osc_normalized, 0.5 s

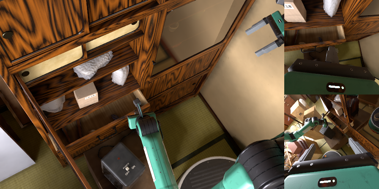R 503 10 637, -3 75 -66, 92 -24 -31, 110. L 477 427 252, 57 -4 -82, -7 -100 1, 0. Camera 35 669 1581, 36 -20 -91, -30 -95 9

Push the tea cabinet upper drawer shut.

[0.000, 0.000, 0.000, 0.000, 0.000, 0.000, -1.00, -0.018, -0.109, -0.647, 0.023, 0.203, -0.056, 1.00]
